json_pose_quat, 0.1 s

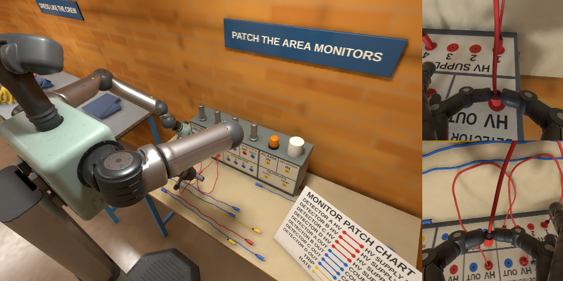R 450 -77 153, 58 5 -82, 0 100 5, 8, tips 0 -18 130, 23 77 145, 0 7 133, -23 78 145. L 650 108 173, 55 -8 -83, 8 100 -5, 8, tips 0 18 129, 23 -78 145, 0 -8 132, -23 -77 145. Base. Camera -61 -646 1071, 56 48 -68, 59 -80 -9
{"right": {"position": [0.450, -0.077, 0.153], "rotation": [0.302, 0.006, 0.953, 0.027], "gripper": 0.008, "thumb": [0.000, -0.018, 0.130], "index": [0.023, 0.077, 0.145], "middle": [0.000, 0.007, 0.133], "ring": [-0.023, 0.078, 0.145]}, "left": {"position": [0.650, 0.108, 0.173], "rotation": [0.289, 0.031, 0.956, -0.035], "gripper": 0.008, "thumb": [0.000, 0.018, 0.129], "index": [0.023, -0.078, 0.145], "middle": [0.000, -0.008, 0.132], "ring": [-0.023, -0.077, 0.145]}, "base": [0.000, 0.000, 0.000]}

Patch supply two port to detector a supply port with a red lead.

{"right": {"gripper": 0.000, "thumb": [0.000, -0.007, 0.124], "index": [0.023, 0.078, 0.145], "middle": [0.000, -0.010, 0.121], "ring": [-0.023, 0.077, 0.145]}, "left": {"position": [0.653, 0.109, 0.173], "rotation": [0.290, 0.030, 0.956, -0.035], "gripper": 0.000, "thumb": [0.000, -0.001, 0.117], "index": [0.023, -0.077, 0.145], "middle": [0.000, 0.020, 0.107]}}
